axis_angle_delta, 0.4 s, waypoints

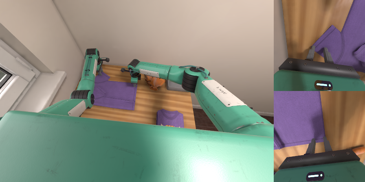R 610 73 28, 0 -1 -100, 100 0 0, 28. L 698 385 27, 0 0 -100, -100 0 0, 31. Base. Head 6 60. Camera 123 8 765, 49 5 -87, 10 -99 0

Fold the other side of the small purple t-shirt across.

right position: 0.1 -0.2 -1.2; rotation: -0.85 -0.40 -0.36 0.1
left position: 0.0 -0.1 -1.2; rotation: -0.22 0.98 -0.01 0.5
base: 0.0 0.0 0.0
